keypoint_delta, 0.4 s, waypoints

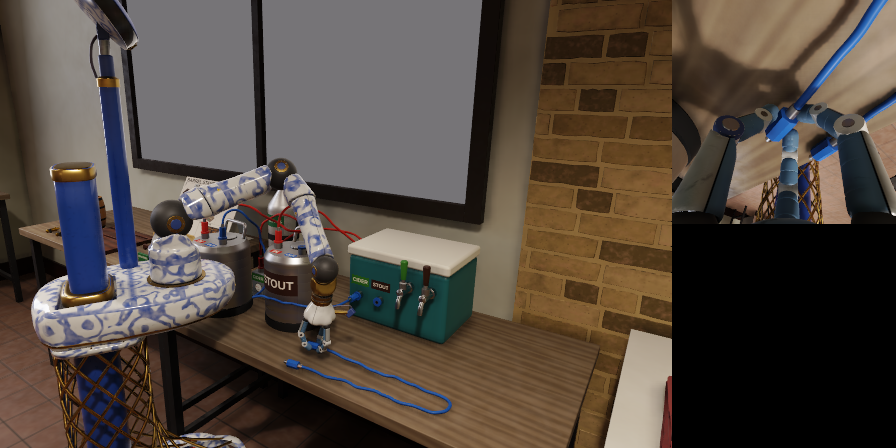R -51 712 1245, -10 99 12, -41 6 -91, 22, tips 0 -14 150, 16 12 147, -14 17 147. Base. Camera 752, 0 26 96, 100 -1 0

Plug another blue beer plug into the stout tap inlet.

R572488432537467565551486597t500535477i497478493m507473491 B500500500
